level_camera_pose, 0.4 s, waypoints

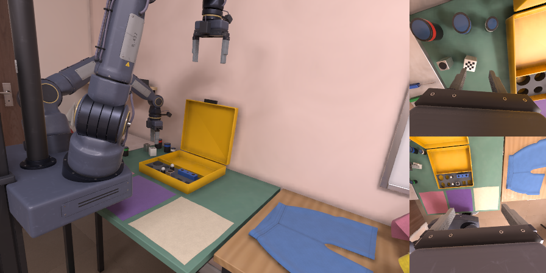R 11 -36 877, 0 100 0, 80 0 -60, 110. L -251 405 1295, 0 100 0, 55 0 -84, 53. Base. Camera 502, 2 27 96, 100 -8 0
R503491469500600500580500440110 L437601574500600500555500416053 B500500500

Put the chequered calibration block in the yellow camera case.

L434611579500600500544500410053
